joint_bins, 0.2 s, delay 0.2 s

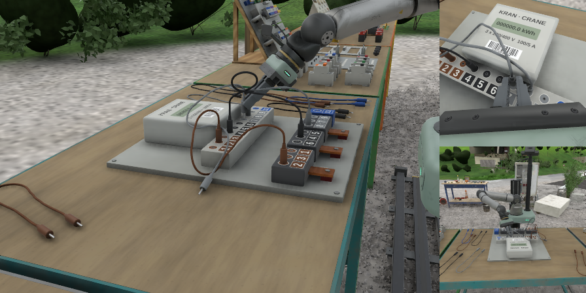R joints 88 78 83 132 74 -35 -153, 513 -84 888, 63 33 -71, 47 -88 0, 11. Torso joints 503. Base. Camera 205 916 1170, 33 -88 -35, -94 -35 -1

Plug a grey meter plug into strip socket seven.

128 129 126 128 125 128 129 0 128 128 128 128
